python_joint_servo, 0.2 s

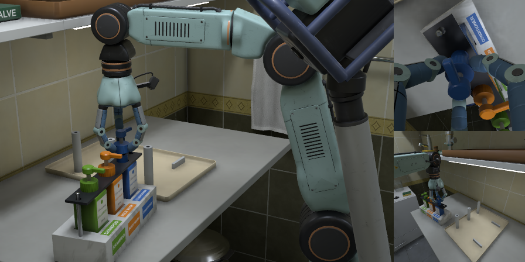R joints 8 -5 80 1 92 -112, 419 -50 1024, -1 -2 -100, -25 97 -1, 27, tips 0 -22 146, 18 11 147, -19 11 146. Torso joints 21. Base. Camera 207 1044 1428, 5 -95 -32, -100 -5 0
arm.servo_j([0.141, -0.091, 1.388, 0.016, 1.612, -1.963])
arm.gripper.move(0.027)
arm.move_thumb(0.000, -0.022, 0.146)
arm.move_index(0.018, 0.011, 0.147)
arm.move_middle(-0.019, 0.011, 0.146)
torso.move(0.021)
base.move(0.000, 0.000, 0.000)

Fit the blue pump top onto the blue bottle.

arm.servo_j([0.140, -0.094, 1.408, 0.016, 1.594, -1.963])
arm.gripper.move(0.012)
arm.move_thumb(0.000, -0.013, 0.143)
arm.move_index(0.007, 0.004, 0.141)
arm.move_middle(-0.009, 0.006, 0.141)
